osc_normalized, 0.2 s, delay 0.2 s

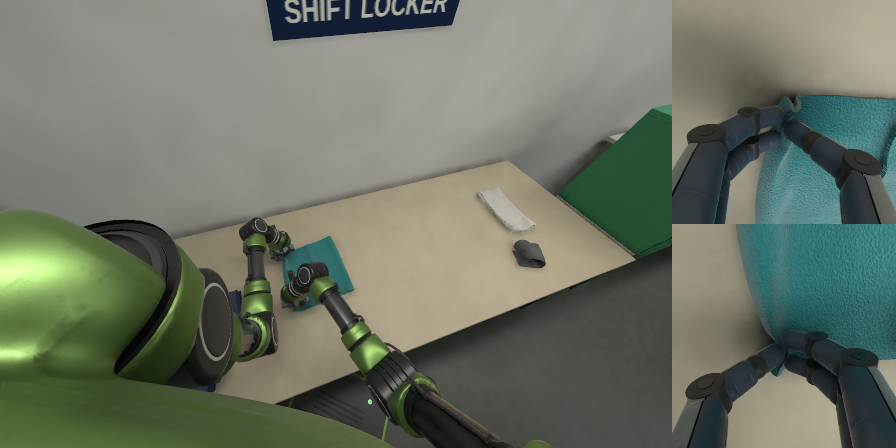R 309 275 828, 1 6 -100, 68 -73 -4, 0, tips 0 -8 143, 12 7 145, -12 7 144. L 471 428 829, 0 5 -100, 69 -73 -4, 0, tips 0 8 143, 12 -9 145, -12 -9 145. Base. Head 22 52. Camera 103 32 1686, 57 23 -79, 37 -93 0

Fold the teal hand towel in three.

[0.056, -0.052, 0.071, 0.139, -0.015, -0.027, 1.00, 0.000, 0.000, 0.000, 0.000, 0.000, 0.000, 0.000, 0.000, 0.000, 0.059, -0.057, 0.067, 0.109, 0.030, -0.016, 1.00, 0.000, 0.000, 0.000, 0.000, 0.000, 0.000, 0.000, 0.000, 0.000, 0.000, 0.000, 0.000, 0.000, 0.000]
